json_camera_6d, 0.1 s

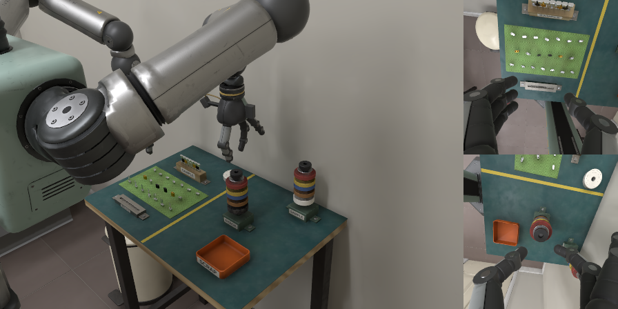R 10 -10 1124, 5 87 49, 50 -44 74, 41, tips 0 -31 145, 23 102 129, 0 29 147, -23 102 129. L -268 -32 1277, 4 87 49, 73 31 -61, 74, tips 0 47 145, 23 -44 147, 0 -44 147, -23 -44 147. Base. Camera 1530, -5 -87 -50
{"right": {"position": [0.010, -0.010, 1.124], "rotation": [-0.862, -0.208, 0.463, 0.505, -0.444, 0.740], "gripper": 0.041, "thumb": [0.000, -0.031, 0.145], "index": [0.023, 0.102, 0.129], "middle": [0.000, 0.029, 0.147], "ring": [-0.023, 0.102, 0.129]}, "left": {"position": [-0.268, -0.032, 1.277], "rotation": [0.682, -0.383, 0.623, 0.730, 0.312, -0.608], "gripper": 0.074, "thumb": [0.000, 0.047, 0.145], "index": [0.023, -0.044, 0.147], "middle": [0.000, -0.044, 0.147], "ring": [-0.023, -0.044, 0.147]}, "base": [0.000, 0.000, 0.000]}

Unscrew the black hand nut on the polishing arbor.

{"right": {"position": [0.010, -0.003, 1.128], "rotation": [-0.862, -0.208, 0.463, 0.505, -0.444, 0.740], "gripper": 0.042, "thumb": [0.000, -0.030, 0.145], "index": [0.023, 0.102, 0.130], "middle": [0.000, 0.028, 0.147], "ring": [-0.023, 0.102, 0.130]}, "left": {"position": [-0.268, -0.032, 1.277], "rotation": [0.682, -0.382, 0.623, 0.730, 0.313, -0.607], "gripper": 0.074, "thumb": [0.000, 0.047, 0.145], "index": [0.023, -0.045, 0.147], "middle": [0.000, -0.045, 0.147], "ring": [-0.023, -0.045, 0.147]}, "base": [0.000, 0.000, 0.000]}
